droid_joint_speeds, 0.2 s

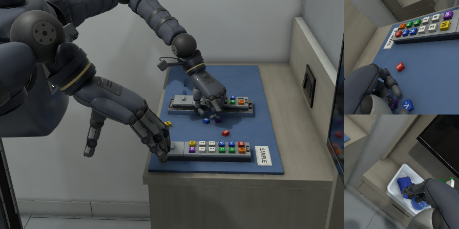R joints 102 104 -64 144 -85 86 -139, 319 -347 261, 0 0 -100, 100 0 0, 96, tips 15 -12 123, 21 106 124, 4 106 125, -13 107 122, -28 104 102. L joints 96 61 -118 115 73 -29 13, 492 190 23, 3 -2 -100, -67 74 -3, 12, tips 18 -28 107, 17 -66 108, 7 -44 74, -10 -40 66, -21 -39 59. Torso joints 614. Base. Camera 403 -959 643, -1 89 -47, 100 0 -3

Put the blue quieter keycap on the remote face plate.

[0.01, -0.02, 0.03, -0.01, 0.02, 0.03, 0.00, 0.00, 0.000, 0.000, 0.000, 0.000, 0.000, 0.000, 0.000, 0.000, 0.000, 0.000, 0.000, 0.000, 0.000, 0.000, 0.000, 0.08, -0.06, -0.20, -0.03, -0.02, 0.14, -0.01, 0.88, 0.000, 0.000, 0.000, 0.000, 0.000, 0.000, 0.000, 0.000, 0.000, 0.000, 0.000, 0.000, 0.000, 0.000, 0.000, -0.009, 0.000, 0.000, 0.00]
